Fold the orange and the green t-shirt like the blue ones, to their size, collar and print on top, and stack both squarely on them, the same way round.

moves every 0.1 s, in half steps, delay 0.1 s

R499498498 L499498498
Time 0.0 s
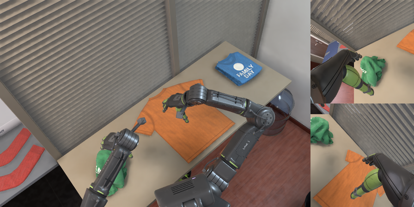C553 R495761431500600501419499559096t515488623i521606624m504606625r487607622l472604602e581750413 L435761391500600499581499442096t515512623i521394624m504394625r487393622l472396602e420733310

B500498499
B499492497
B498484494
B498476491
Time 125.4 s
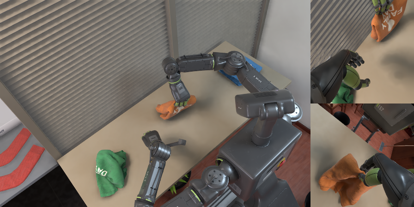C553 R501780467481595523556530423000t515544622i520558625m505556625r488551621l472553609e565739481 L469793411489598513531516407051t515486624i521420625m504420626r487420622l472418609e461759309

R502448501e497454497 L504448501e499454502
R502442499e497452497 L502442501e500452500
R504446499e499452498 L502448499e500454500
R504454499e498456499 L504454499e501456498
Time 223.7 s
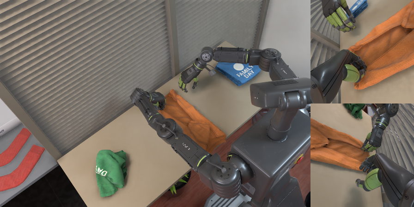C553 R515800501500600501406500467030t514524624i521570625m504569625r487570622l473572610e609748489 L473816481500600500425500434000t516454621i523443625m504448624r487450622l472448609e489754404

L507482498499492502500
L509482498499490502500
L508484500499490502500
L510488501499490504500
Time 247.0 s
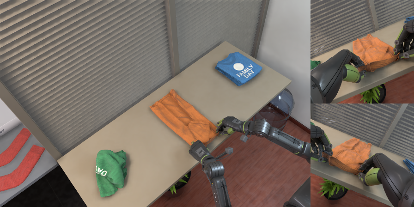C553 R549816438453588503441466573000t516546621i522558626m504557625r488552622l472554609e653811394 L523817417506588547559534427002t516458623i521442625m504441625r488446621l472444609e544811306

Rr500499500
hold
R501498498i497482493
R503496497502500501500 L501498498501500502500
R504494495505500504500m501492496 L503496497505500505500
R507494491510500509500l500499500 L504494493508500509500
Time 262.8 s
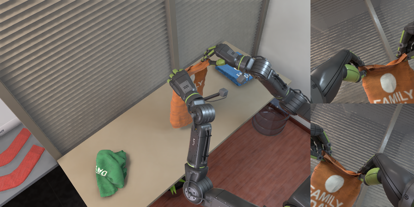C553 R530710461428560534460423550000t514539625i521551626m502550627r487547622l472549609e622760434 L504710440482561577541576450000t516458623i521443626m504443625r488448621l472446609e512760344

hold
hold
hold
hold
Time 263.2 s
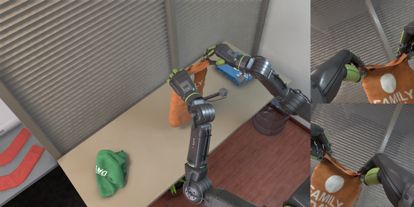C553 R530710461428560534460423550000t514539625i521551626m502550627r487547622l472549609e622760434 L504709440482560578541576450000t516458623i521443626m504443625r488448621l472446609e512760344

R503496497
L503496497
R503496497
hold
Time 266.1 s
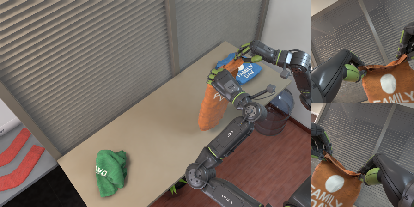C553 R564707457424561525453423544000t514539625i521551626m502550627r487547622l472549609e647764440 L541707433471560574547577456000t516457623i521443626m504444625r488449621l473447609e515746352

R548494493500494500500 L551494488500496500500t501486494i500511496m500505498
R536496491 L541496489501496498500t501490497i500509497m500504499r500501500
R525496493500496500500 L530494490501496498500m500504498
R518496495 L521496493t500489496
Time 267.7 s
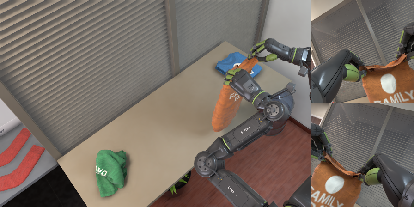C553 R575707456423560521452423542000t514539625i521551626m502550627r487547622l472549609e657765441 L553707431468561573549576458000t516458624i521443626m504444625r488450621l473448609e524742360

B502500500
B507499499
B516497498
B525495497
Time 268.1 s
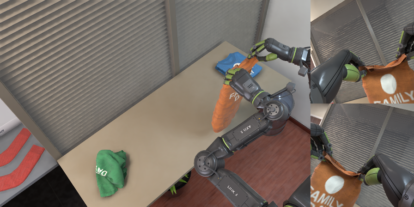C553 R575706457423560522452423542000t514539625i521551626m502550627r487547622l472549609e657765442 L553706432468560573549577458000t516458624i521443626m504444625r488450621l473448609e523742361

B534493496
B540492495
L498500501 B546491495
B549490495
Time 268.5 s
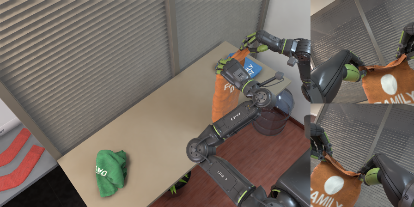C553 R569707472423560522452423543000t514539625i521551626m502550627r487547622l472549609e652765453 L547707447469561573548576457000t516458624i521443626m504444625r488450621l473448609e517742374

B551489494
B552489494
B551490494
B548491494
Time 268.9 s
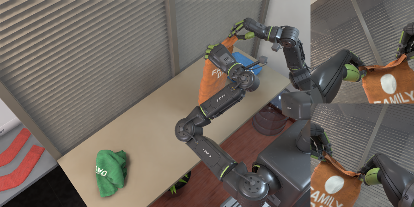C553 R561707493424560524453423544000t514539625i521551626m502550627r487547622l472549609e643765473 L538707469471561574547576456000t516458624i521443626m504444625r488450621l473448609e508742396

B544491495
B539492496
B532494496
B523496497
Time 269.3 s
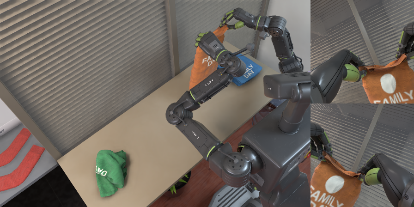C553 R555707511424560525454423544000t514539625i521551626m502550627r487547622l472549609e637765490 L531707487472561574547576455000t516458624i521443626m504444625r488450621l473448609e500742415

B514497498
B506498499
B504494497
B508484494
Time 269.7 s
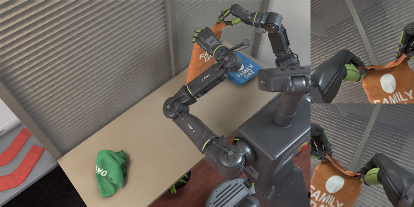C553 R553707516424560525454423545000t514539625i521551626m502550627r487547622l472549609e634765496 L530707492472561575547576455000t516458624i521443626m504444625r488450621l473448609e497741422

B515471489
L503504518498498501500 B520460485
B524453481
B526449480
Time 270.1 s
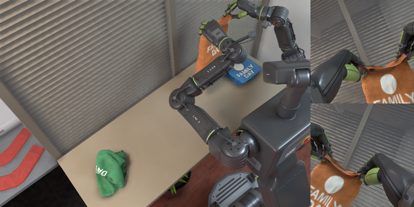C553 R562706526425560528455423546000t514539625i521551626m502550627r487547622l472549609e643765506 L538706503474560575545576454000t516458624i521443626m504444625r488450621l473448609e504742436

B526448480
B525450481
B522455482
B518464485
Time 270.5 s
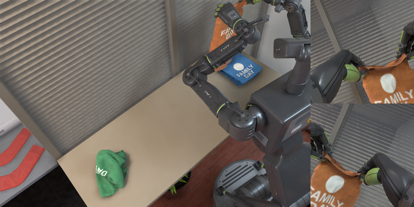C553 R586707554427560532459423549000t514539625i521551626m502550627r487547622l472549609e662765524 L561707533479561576542576451000t516458624i521443626m504444625r488450621l473448609e519741463

B513474489
B508485494
hold
hold
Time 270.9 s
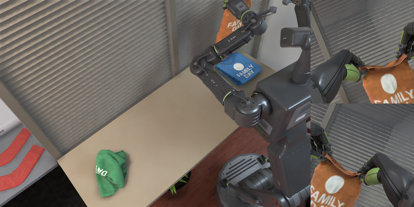C553 R596707565428560534460423550000t514539625i521551626m502550627r487547622l472549609e673765534 L570707544481561577540576450000t516458624i521443626m504444625r488450621l473448609e527741478

hold
hold
hold
hold
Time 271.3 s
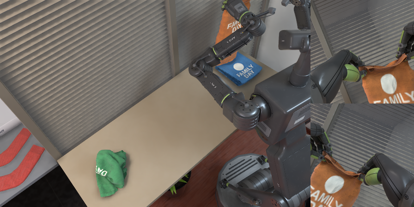C553 R595706563428560535460423550000t514539625i521551626m502550627r487547622l472549609e673765534 L569706542481561577541576450000t516458624i521443626m504444625r488450621l473448609e528741478

hold
hold
hold
hold
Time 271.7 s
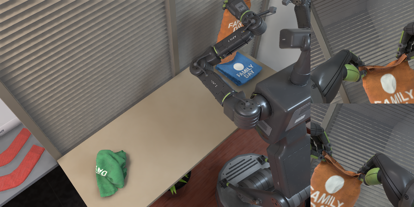C553 R596707564428560534460423550000t514539625i521551626m502550627r487547622l472549609e673765534 L570707543481561577541576450000t516458624i521443626m504444625r488450621l473448609e528741478

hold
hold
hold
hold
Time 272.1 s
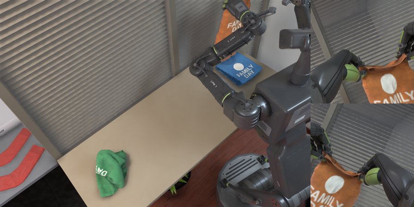C553 R596707564428560534460423550000t514539625i521551626m502550627r487547622l472549609e673765534 L569707543481561577541576450000t516458624i521443626m504444625r488450621l473448609e528741478

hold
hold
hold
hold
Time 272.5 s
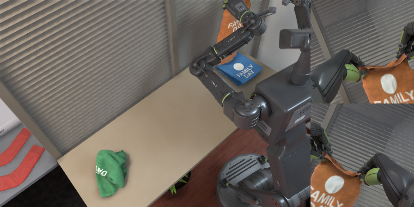C553 R596707564428560534460423550000t514539625i521551626m502550627r487547622l472549609e673765534 L569707543481561577541576450000t516458624i521443626m504444625r488450621l473448609e528741478

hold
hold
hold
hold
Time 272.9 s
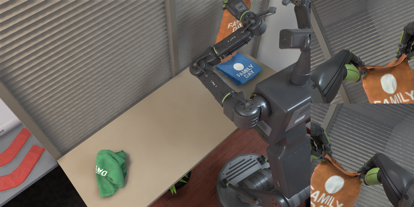C553 R596707564428560534460423550000t514539625i521551626m502550627r487547622l472549609e673765534 L569707543481561577541576450000t516458624i521443626m504444625r488450621l473448609e528741478

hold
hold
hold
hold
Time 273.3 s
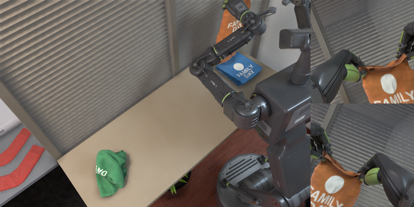C553 R596707564428560534460423550000t514539625i521551626m502550627r487547622l472549609e673765534 L569707543481561577541576450000t516458624i521443626m504444625r488450621l473448609e528741478

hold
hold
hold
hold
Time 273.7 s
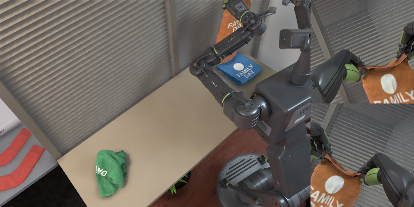C553 R596707564428560534460423550000t514539625i521551626m502550627r487547622l472549609e673765534 L569707543481561577541576450000t516458624i521443626m504444625r488450621l473448609e528741478

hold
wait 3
R498496499 L498496499
R496496501 L496496501
R490498505499500498500 L493498504499500498500
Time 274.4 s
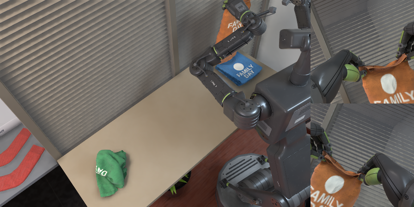C553 R596706564428560534460423550000t514539625i521551626m502550627r487547622l472549609e673765534 L569706543481561577541576450000t516458624i521443626m504444625r488450621l473448609e528741478

R487502509497500497500 L487504509497500497500
R487506511495500496500 L486508513497500497500
R484508512495500495500 L486510513495500495500
R487510511495500495500 L487510511495500495500
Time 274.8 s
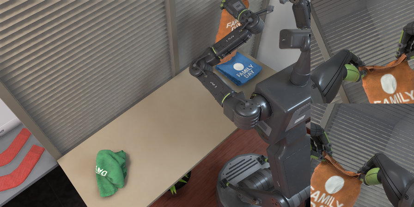C553 R593708566429562533458425552000t514539625i521551626m502550627r487547622l472549609e672764535 L567708545482563576542575448000t516458624i521443626m504444625r488450621l473448609e527742478

R490512507495500496500 L490512507495500495500
R495512503495500496500 L496512501495500495500
R499514498493500494500 L499514498495502495500
R502516492493500494500 L502514494493502496500e497500497
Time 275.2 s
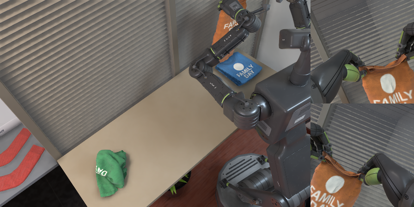C553 R591711569431566530456429555000t514539625i521551626m502550627r487547622l472549609e671764535 L565711548485566573545571445000t516458624i521443626m504444625r488450621l473448609e527744478

R503516490493500494500 L503516490493500496500e496492499
R505514489493500494500 L505514489493500494500e495492496
R506512487492500491500 L508514488492500491500e498494499
R508506486492500491500 L509508484492500491500t501487495i499510496m501505498e498486499
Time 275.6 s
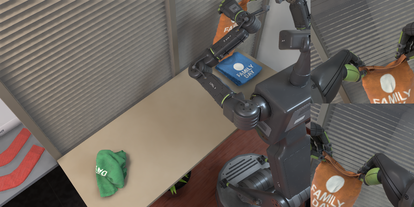C553 R592715568434570527453433558000t514539625i521551626m502550627r487547622l472549609e672764535 L566715547487570570547567442000t516458624i521443626m504444625r488450621l473448609e526744477

R511510484492500491500 L511510482491500493500t500488495e500488500
R514504479491500493500 L512502479491500493500e503486503
R515504477490500493500 L515504477490500493500m500504498e505484504
R515504477490500491500 L515504477490500491500t500488496e505486504
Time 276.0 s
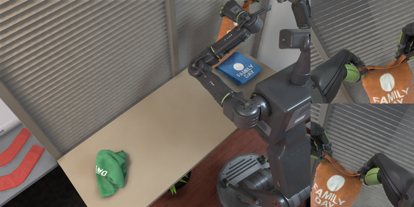C553 R594717565438575522449440562000t514539625i521551626m502550627r487547622l472549609e673762535 L568717544491575566550560438000t516458624i521443626m504444625r488450621l473448609e526741477

R515504477492500491500 L515506477490500491500e504486501
R514508479490500491500 L514510479490500491500e502488501
R514508479490500491500 L514508481490500491500t501487495m500505498e502488501
R512514480490500491500 L514514481490500491500t501488496m500504498e500488500
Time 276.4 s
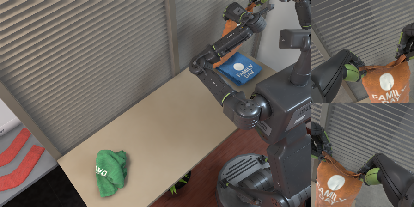C553 R598719560443581516446449567000t514539625i521551626m502550627r487547622l472549609e675760535 L572719539496581559554551433000t516458624i521443626m504444625r488450621l473448609e527738478

R512514480490500491500 L514514479490500491500e493482496
R512516479490500491500 L512516479488500492500e489478495
R512518479488500490500 L512516480488502492500m501505498e490476493
R514518481488500490500 L512518480490500491500t501487495r500501500e488478492
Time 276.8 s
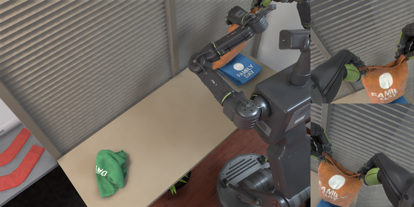C553 R601723556448585509443458570000t514539625i521551626m502550627r487547622l472549609e677759535 L576723535501585552557542430000t516458624i521443626m504444625r488450621l473448609e526734477

R514522481490500491500 L512522480490500491500t500488495e490484493
R514520481490500491500 L514522481490500491500e491486493
R512524479490500491500 L514522479490500491500e493490496
R512524479490498491500e525498493 L514524479490500491500e493490496
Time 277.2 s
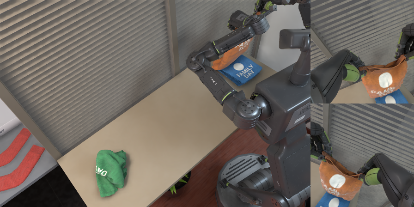C553 R605728553454589502441467574000t514539625i521551626m502550627r487547622l472549609e679760535 L579729531507589545560533427000t516458624i521443626m504444626r488451621l473448609e524730476

R511524482490500491500e536492491 L512524480490502491500e491490493
R511522484492500491500e527496493 L511522484491502493500e493494494
R508516486493500494500e514502494 L508516488493500494500e497494497
R505510489495500496500 L505510491495500496500e497494497
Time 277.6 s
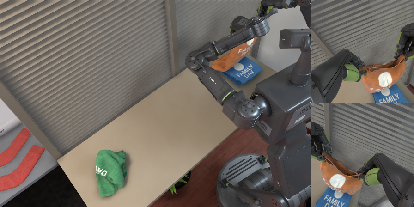C553 R608734549460591496439476575000t514539625i521551626m502550627r487547622l472549609e685759533 L582734528513591539561524424000t516458624i521443626m504444626r488451621l473448609e523728475

R502506492 L502506492e495492496
Le497494497
hold
hold
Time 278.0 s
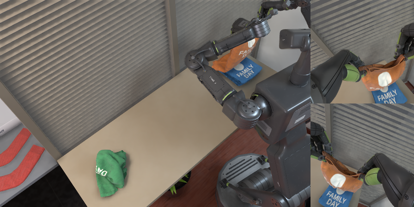C553 R608736548461592494438479576000t514539625i521551626m502550627r487547622l472549609e686760533 L583736527514592537561521424000t516458624i521443626m504444626r488451621l473448609e522726474

hold
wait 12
R499500496499500498500 L500500494499500498500e498496499
R502504494497500497500 L502504492497500497500e495492496
R505510491495500496500e512498495 L505510491495500495500e495492496
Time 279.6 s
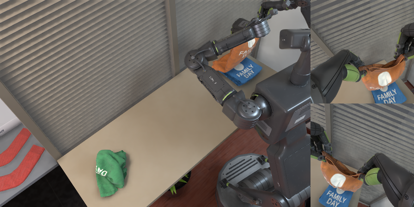C553 R609736548462592493438480576000t514539625i521551626m502550627r487547622l472549609e686759533 L583737526515592536562520424000t516458624i521443626m504444626r488451621l473448609e522726474

R508514488493500494500e521494493 L508514488493500494500e497494497
R509520484492500491500e527490493 L511520484491500493500e495496496
R511524482488500490500e523494494 L511524482488500490500e493490494
R512526480486500490500e516500494 L511526482487500488500e490488491
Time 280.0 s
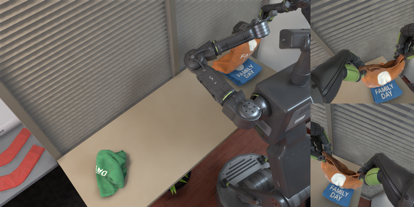C553 R611741545466593488437488577000t514539625i521551626m502550627r487547622l472549609e690758532 L585741524519593531562513423000t516458624i521443626m504444626r488451621l473448609e521724473

R512528480487500488500e519494493 L509528482487500488500t501486495e490488491
R511528482487500488500e526488491 L511526482487500488500t501488496e492490491
R511526482487500488500e521492491 L511526482486502490500e494490492
R511526482487500488500 L511528482486502490500e494488492
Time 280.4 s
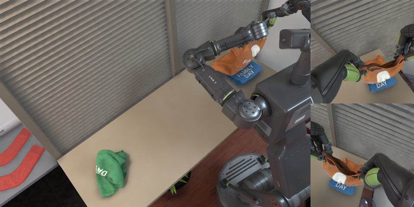C553 R613747542473594479437499578000t514539625i521552626m502550627r487547622l472549609e694757530 L587746521526594522563501423000t516458624i521443626m504444626r488451621l473448609e519722471

R511526482487500488500 L511528482487500488500e492488491
R511526482486500490500 L511526482487500488500e494488492
R511526482488500490500e517496492 L511526482489500488500e494490492
R511526482489498488500e521486491 L511524482488500490500e495502496
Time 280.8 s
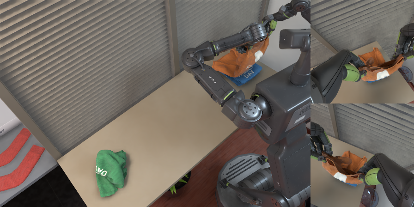C553 R616754538481593468438514577000t514539625i521552626m502550627r487547622l472549609e696757529 L591754517535593511562486423000t516458624i521443626m504444626r488451621l473448609e517719469

R511524484489500488500e514490496 L509524484488500490500
R508520488488500490500e505498497 L508520488488500490500
R505514489491500493500 L505516489490500493500
R503508490495500495500 L502510492495500495500
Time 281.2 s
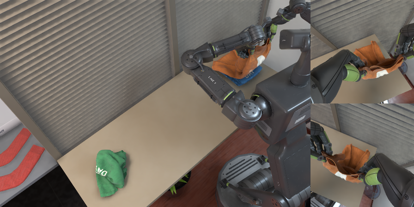C553 R619759535488591460439525575000t514539625i521552626m502550627r487547622l472549609e700755528 L593759514541591503561475425000t516458624i521443626m504444626r488451621l473448609e517721469

R502506492497500497500 L502506492497500497500
hold
L501498496
hold
